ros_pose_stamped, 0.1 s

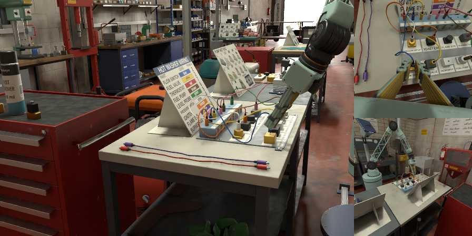R 647 -284 943, -2 -51 -86, -100 3 0, 13. Base. Camera 1791 189 1315, -75 -59 -28, -61 79 -3
pose: {position: {x: 0.6466, y: -0.2835, z: 0.9427}, orientation: {x: 0.671, y: -0.694, z: 0.183, w: 0.189}}
gripper: {position: 0.0135}
base: {forward: 0.0000, left: 0.0000, turn_left: 0.000}

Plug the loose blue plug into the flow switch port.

pose: {position: {x: 0.6464, y: -0.2834, z: 0.9361}, orientation: {x: 0.671, y: -0.694, z: 0.183, w: 0.188}}
gripper: {position: 0.0000}
base: {forward: -0.0001, left: -0.0001, turn_left: 0.000}
